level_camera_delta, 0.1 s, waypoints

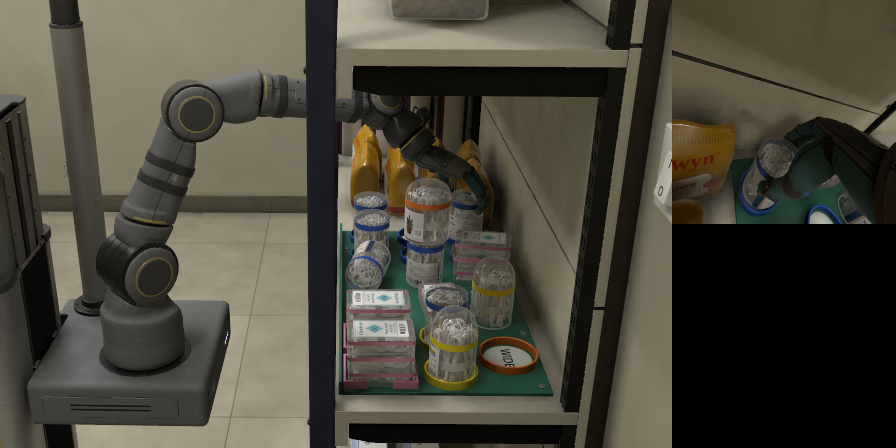R 222 560 1373, 34 93 16, 69 -13 -71, 50, tips 14 8 105, 17 72 105, 3 71 105. Base. Camera 631, 0 40 92, 100 0 0

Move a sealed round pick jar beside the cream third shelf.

R500506500500500500486t500514498i500491499m500495499 B500500500
